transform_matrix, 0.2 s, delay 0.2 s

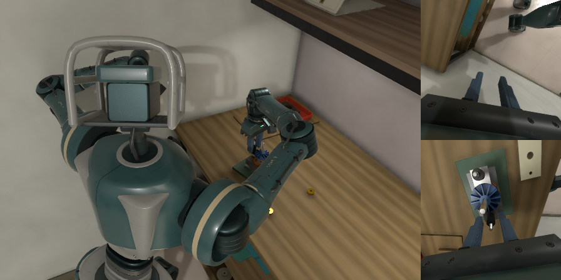R 544 3 110, 0 0 -100, -99 17 0, 32. L 330 330 221, 0 0 -100, -99 17 0, 32. Base. Camera -341 -491 930, 62 49 -62, 62 -78 1
right matrix: -0.170 -0.985 0.002 0.544 -0.985 0.170 0.000 0.003 0.000 -0.002 -1.000 0.110; gripper: 0.032
left matrix: -0.171 -0.985 0.001 0.330 -0.985 0.171 0.000 0.330 -0.001 -0.001 -1.000 0.221; gripper: 0.032
base: 0.000 0.000 0.000

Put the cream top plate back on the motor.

right matrix: -0.169 -0.986 0.000 0.544 -0.986 0.169 0.001 0.003 -0.001 0.000 -1.000 0.126
left matrix: -0.171 -0.985 0.001 0.330 -0.985 0.171 0.001 0.330 -0.001 -0.001 -1.000 0.221
